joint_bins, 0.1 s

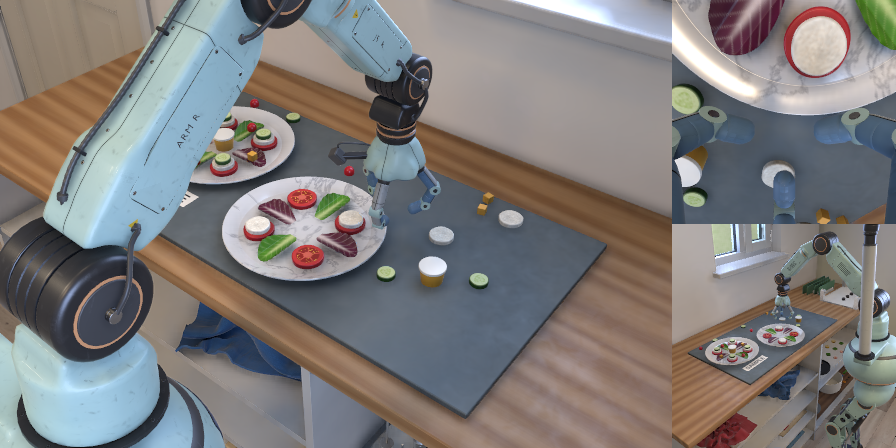R joints 0 38 93 1 43 -13, 535 1 64, 0 1 -100, 98 22 0, 49, tips 0 -32 133, 28 16 133, -28 17 133. Torso joints 303. Base. Camera -267 -574 829, 59 51 -63, 65 -76 -2

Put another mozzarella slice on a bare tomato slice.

134 135 115 128 134 130 88 128 128 128 128 128 128 128 128 128 128 128 128 128
